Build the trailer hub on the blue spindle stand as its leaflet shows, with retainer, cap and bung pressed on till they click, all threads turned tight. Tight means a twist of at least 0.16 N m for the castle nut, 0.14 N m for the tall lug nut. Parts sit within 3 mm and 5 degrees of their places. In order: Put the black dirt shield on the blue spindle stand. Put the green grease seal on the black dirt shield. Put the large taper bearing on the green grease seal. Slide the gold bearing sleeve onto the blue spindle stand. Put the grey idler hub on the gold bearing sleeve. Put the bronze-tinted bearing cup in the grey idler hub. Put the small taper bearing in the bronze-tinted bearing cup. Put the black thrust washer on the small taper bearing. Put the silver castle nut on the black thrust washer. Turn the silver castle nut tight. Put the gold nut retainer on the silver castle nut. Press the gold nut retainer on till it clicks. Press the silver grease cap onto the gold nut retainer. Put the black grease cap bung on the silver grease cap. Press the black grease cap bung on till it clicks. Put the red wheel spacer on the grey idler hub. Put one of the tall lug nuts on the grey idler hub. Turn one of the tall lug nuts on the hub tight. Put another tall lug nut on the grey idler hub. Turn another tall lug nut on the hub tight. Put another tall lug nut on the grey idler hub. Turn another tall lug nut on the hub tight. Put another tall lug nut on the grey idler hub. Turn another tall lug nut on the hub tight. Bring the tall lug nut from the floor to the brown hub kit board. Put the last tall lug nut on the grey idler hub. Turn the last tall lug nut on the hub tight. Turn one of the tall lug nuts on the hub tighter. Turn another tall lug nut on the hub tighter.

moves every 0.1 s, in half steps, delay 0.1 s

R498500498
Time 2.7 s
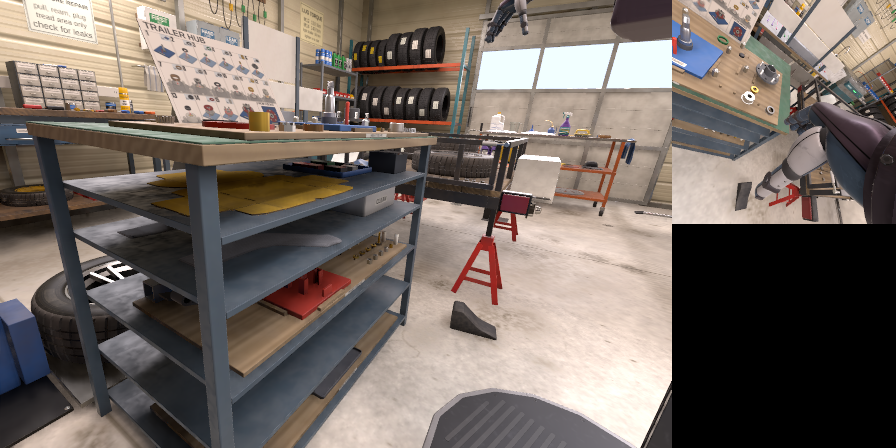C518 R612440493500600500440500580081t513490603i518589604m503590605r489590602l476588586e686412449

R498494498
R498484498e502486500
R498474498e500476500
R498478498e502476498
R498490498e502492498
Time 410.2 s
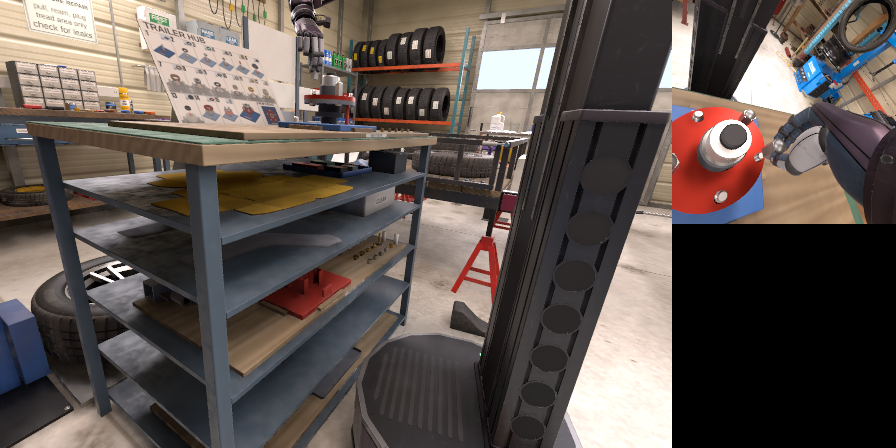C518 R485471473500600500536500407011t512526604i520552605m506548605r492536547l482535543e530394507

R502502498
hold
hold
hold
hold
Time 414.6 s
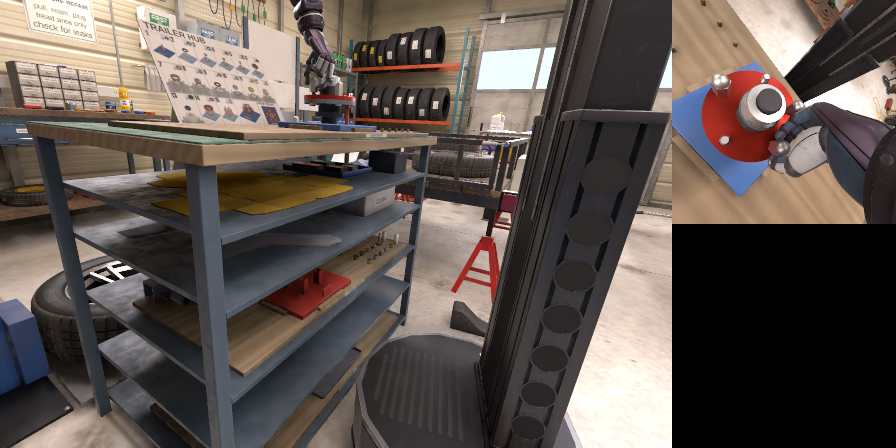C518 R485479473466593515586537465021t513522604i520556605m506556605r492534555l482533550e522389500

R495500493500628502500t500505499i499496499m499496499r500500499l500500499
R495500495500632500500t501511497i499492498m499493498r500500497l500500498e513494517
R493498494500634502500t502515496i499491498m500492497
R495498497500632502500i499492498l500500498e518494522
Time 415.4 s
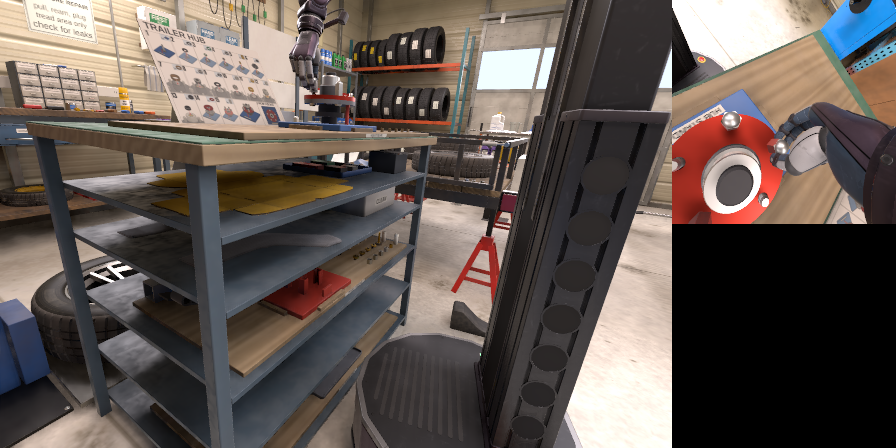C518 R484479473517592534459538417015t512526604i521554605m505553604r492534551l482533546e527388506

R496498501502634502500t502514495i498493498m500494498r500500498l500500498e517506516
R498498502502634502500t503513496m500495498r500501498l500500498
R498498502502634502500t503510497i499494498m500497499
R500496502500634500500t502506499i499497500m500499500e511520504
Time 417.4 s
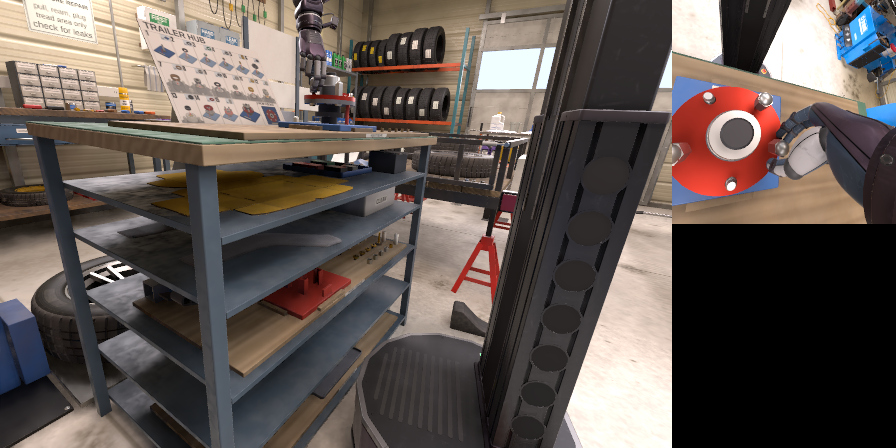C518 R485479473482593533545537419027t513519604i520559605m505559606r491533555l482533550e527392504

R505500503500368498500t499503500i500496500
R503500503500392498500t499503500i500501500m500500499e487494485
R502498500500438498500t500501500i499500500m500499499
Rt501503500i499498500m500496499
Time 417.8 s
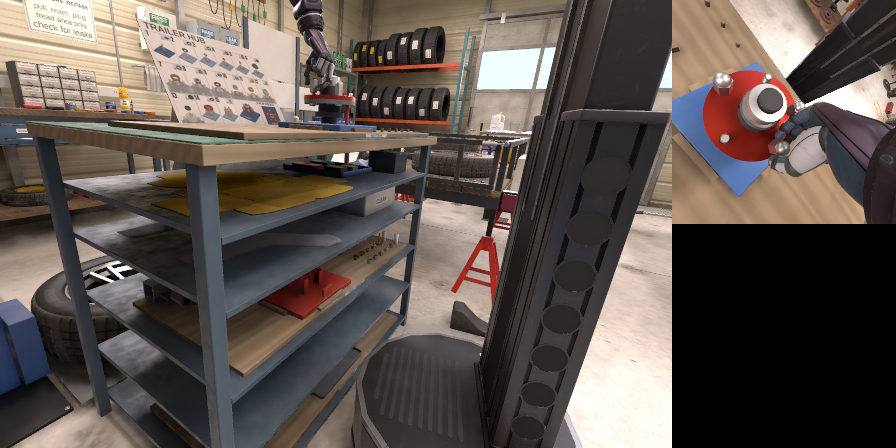C518 R485479473465593511589537473021t512523604i520557605m505556605r491533555l482533550e524392501

Rt501509498i499494499m500493498r500501498l501500498
Rt501515496i499492498m500491497r500500497
R500500498502510502500t501514495m500491496
R499500496502548502500t502515495i499491498m500489496r500500498l501500498
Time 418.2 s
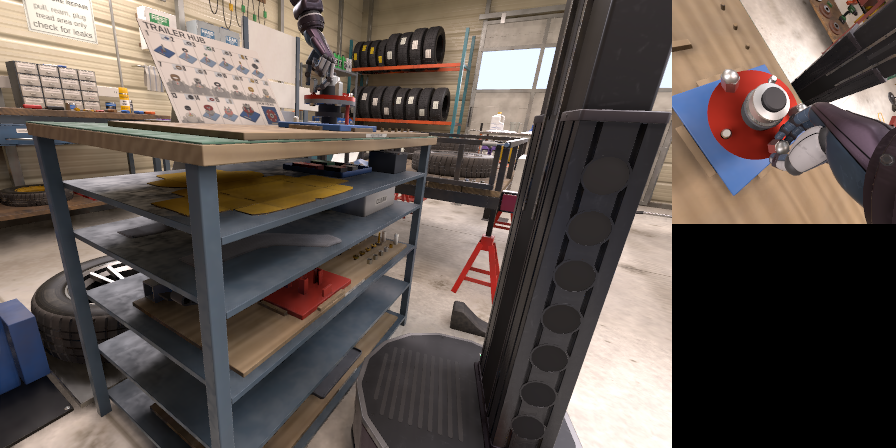C518 R485479473465593510590537477016t513526604i519554605m505555605r491534553l482533548e523391500

R499500494502594502500r500500498
R497500493500624502500r500500498l500500498e515502517
R495500493500634502500t502514495r500500498l500500498
R495500495500634502500t502512496i499495498m500492497r500500498
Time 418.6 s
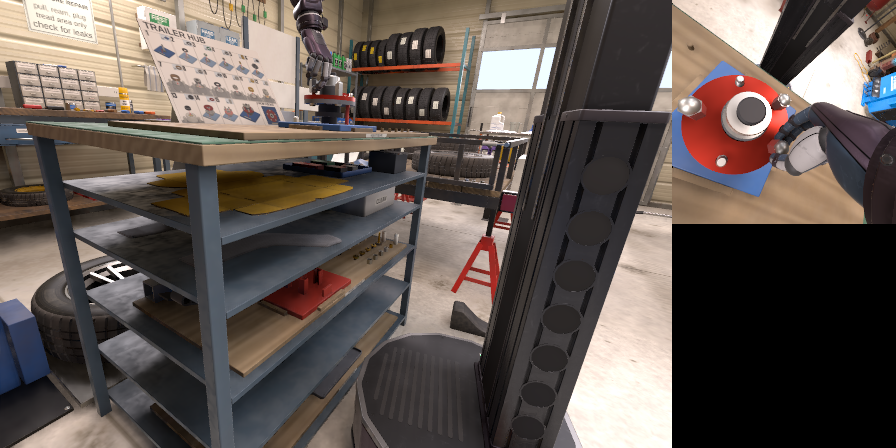C518 R485479473475593529562538431016t512525604i520553605m505554605r492533551l482533546e525393502

R493498496502634500500t502510497i499496498r500501498l500501498e516492520
R494498499502634500500t501509498i500497499m500494498r500501498e511486517
R494498499502634502500t501510497i500496499m500493498
R496498499500634502500t501513496i499494499m499492497r500501499l500501499
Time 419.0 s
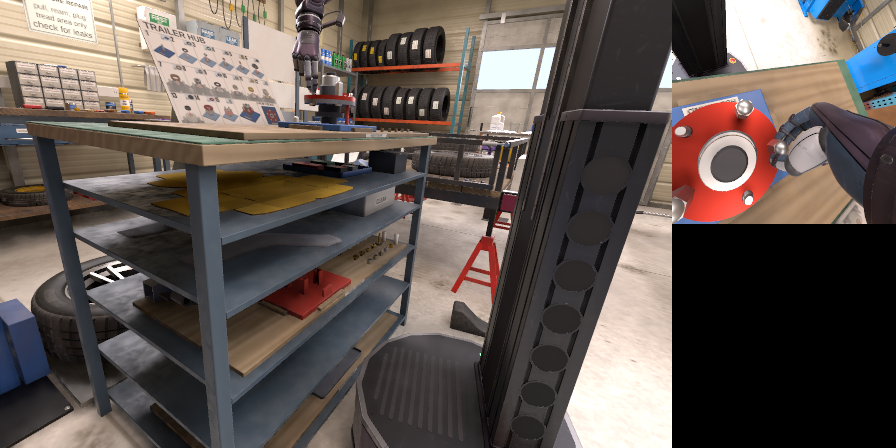C518 R484479473506592538487539409016t513524604i520554605m506553605r492534548l482534544e527391505

R496498501500632502500e506480511
R496498501500632502500t502512497i499495499r500501499l500501499
R498498502502632502500t502510498i499496499m500494498r500501499
R498498502502634500500t502508498i499497499m501496499
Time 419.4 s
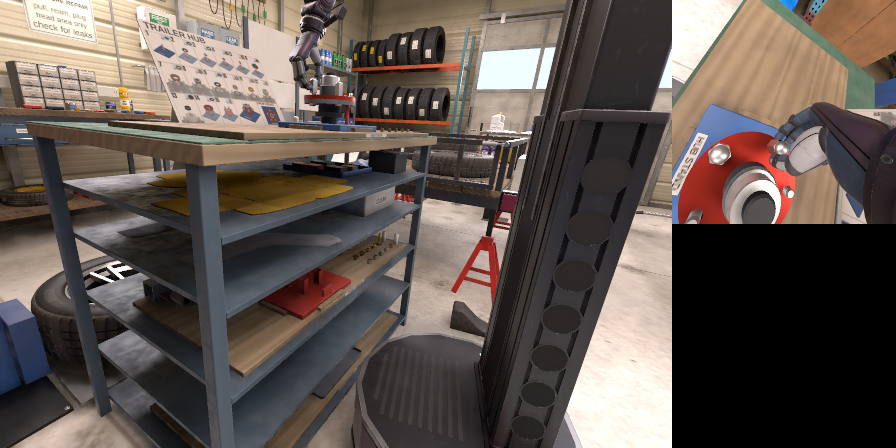C518 R484479473532592521422538450016t512524604i520553605m504552605r492535547l482535543e529388508

R500498502500634500500t502506498i500498499m501498499e513520507
R502498502500634502500t501502500i500499500m500499500
R502498500502618502500t500499500i500501500m499501500e504518499
R501498496502538500500t500498500i500503500m499503500
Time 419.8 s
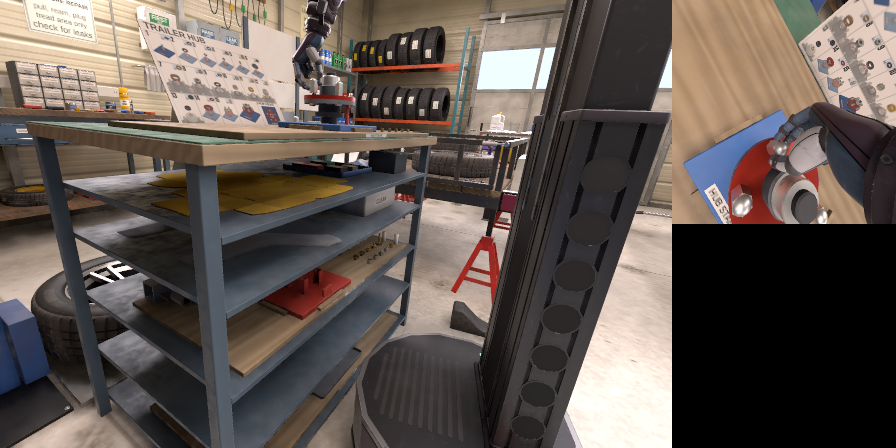C518 R484479474536593489411538527017t512523605i520554605m505552605r492536547l482535543e532391510

R498500491500446498500t501496500i500505500m500506500
R500500492500386498500t501494500i500507500m500508500r500500503l500499503e490476498
R500500492500370500500t501496500m501506500r500499503
R504498493500368500500r500498506l501498505
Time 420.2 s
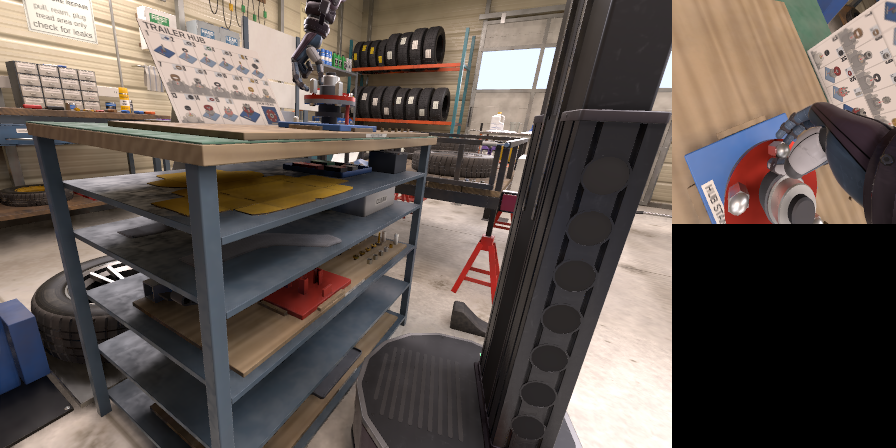C518 R484479473538592501408538498029t512518605i520560605m504559605r492535549l481534544e531390509

R504498491500368500500r500500503l500500503
R506498491500366500500r500500503l500500502
R506498493500366500500l500500501
R508500493500364498500t500501500r500500502
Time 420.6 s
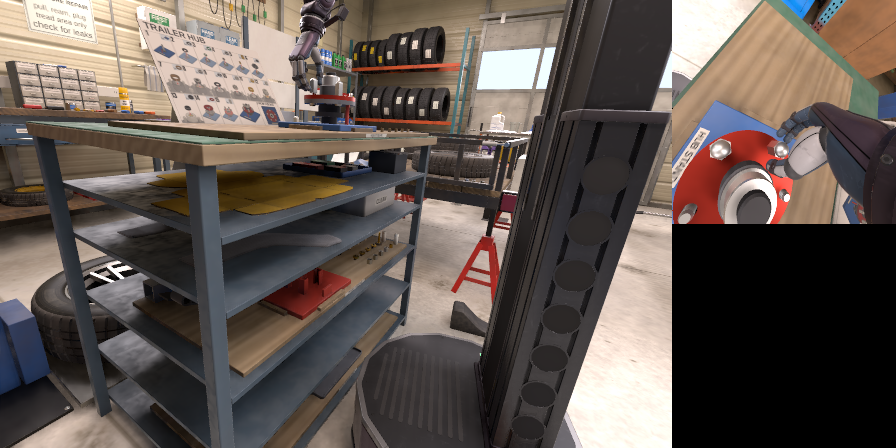C518 R484479473524592530441538429032t513517604i520561605m505561605r492534553l482534548e528388508

R507498495500366498500l500500501
R509500496500366498500e489516483
R509498498500366500500t500505500i500496500m500495500r500499501l501499501e487508483
R508498500500366500500e484504480
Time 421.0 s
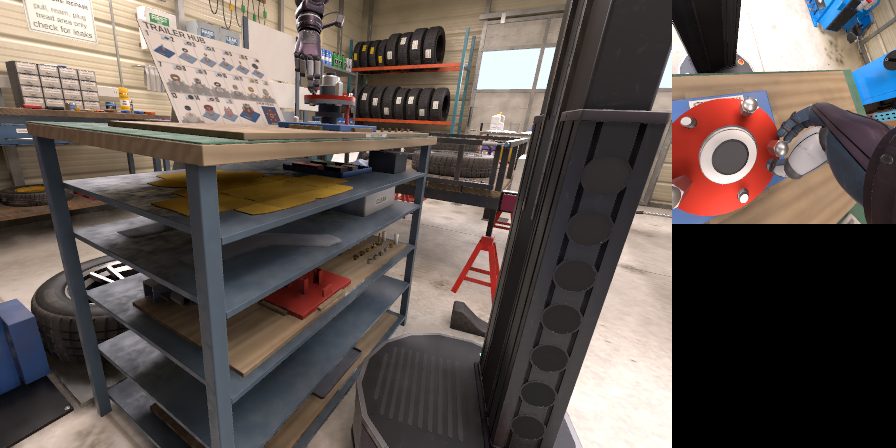C518 R485479473494592538517538409031t513518604i520561605m505561605r492535555l482534549e527391505

R508498502500368498500t500505500i500496500m500495500e484502480
R505500505500368498500t500504500i500496500m500496500e482498480
R503500503500384498500i500499500m500499500
R502498500500464500500t500508498i500497499m500497499r500500499l500501499
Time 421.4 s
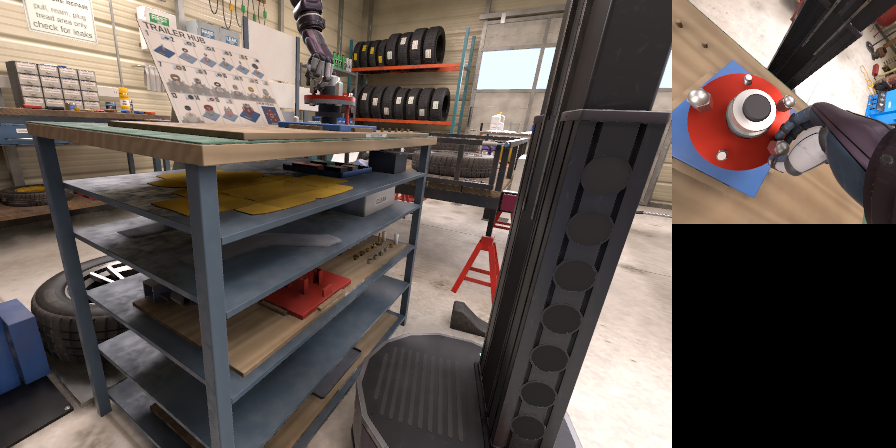C518 R485479473468593519580538453020t513523605i520556605m505555605r492534555l482532550e524392502

R501500494500554500500t501514495i499494498m500493497r500500497l500500498
R497500493500616500500t501516495i499493498m500492497e515504516
R495500493502632500500t502515495l501500498
R495498495502634502500t503516495i499493499m499492497r500500498l501500498e514492519
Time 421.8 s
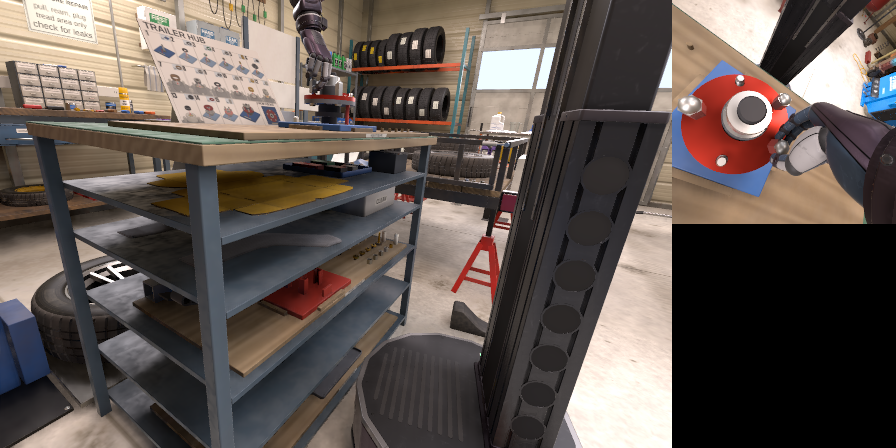C518 R485479473476593528562537431016t512526604i520554604m505554605r492534553l482533548e525392502

R495498495502634502500t503515495r500500498
R495498497500634502500r500500498l500500498e512484519
R495498497500634502500
R494498499502634502500t503513496i499495498m501495498r500500498l500500498
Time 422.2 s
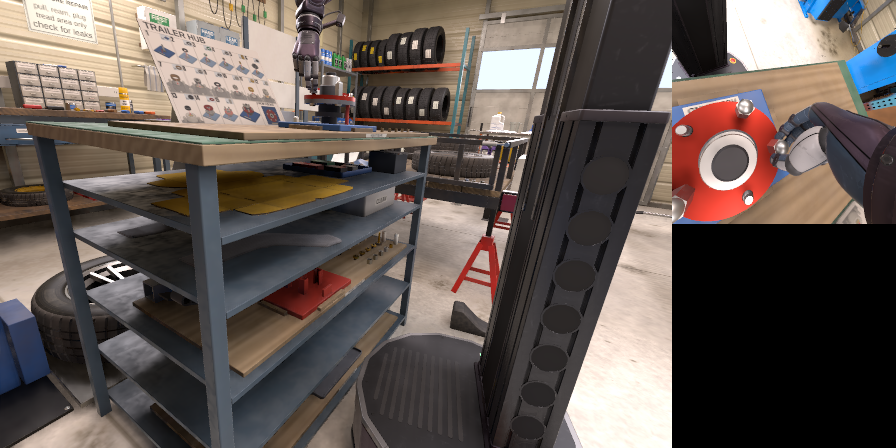C518 R484479473506592538487538408015t512526604i520554605m504553604r492533551l483533546e527391505

R496498499502634502500t503512496r500500498l500501498e511490515
R496498499500632502500t503510497i499496499m501497499
R498498502500634502500i499497499r499501499
R498498502500634502500t503512497i499496499m500496499l500501499
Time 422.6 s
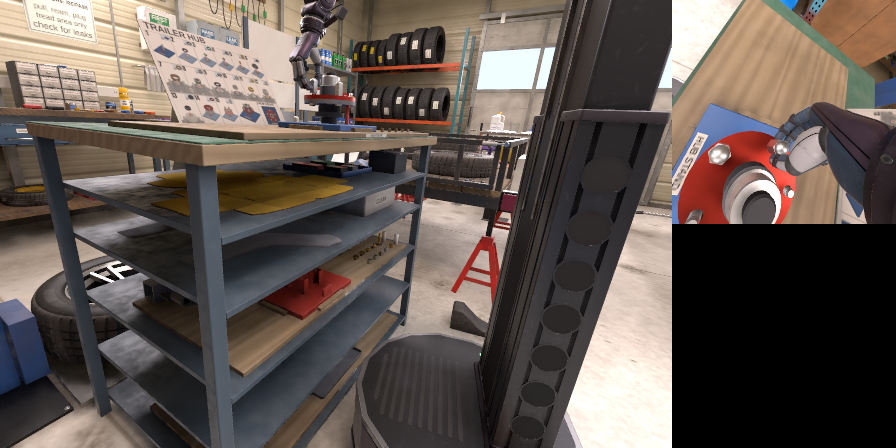C518 R484479473532592520422538451016t512525604i520554605m505553604r492533549l482534544e529389508

R500498502502632500500t502509498i499497499m500497499
R500498502502634500500t501503500i500499500m500499500r501500500
R500498502502624500500t500499500i500501500m500501500l500499501e505524497
R500498500502586502500t500497500i500503500m500503500
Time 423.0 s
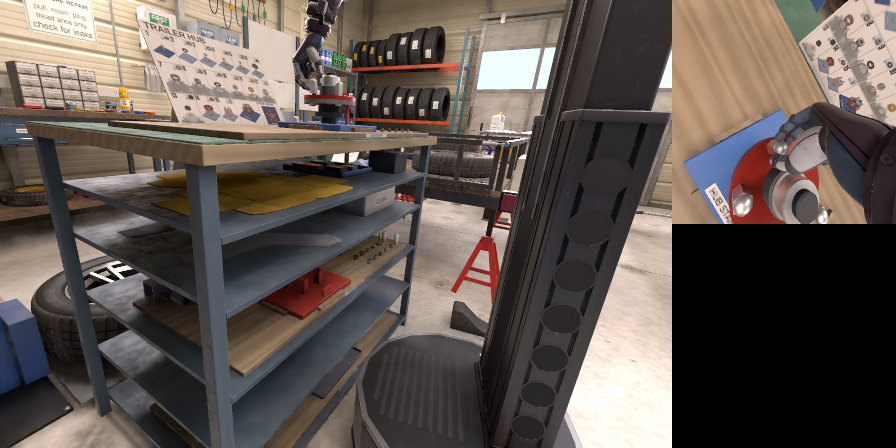C518 R484479474536592489412538527017t512524605i520554605m505553605r492534548l482535543e532392510

Rt501496499i500505500m500506500r500499500
Rt502495499i500505500m500507500r499500502l501499502
Ri500504500r499501504l500499504
Rt500498500r500500504
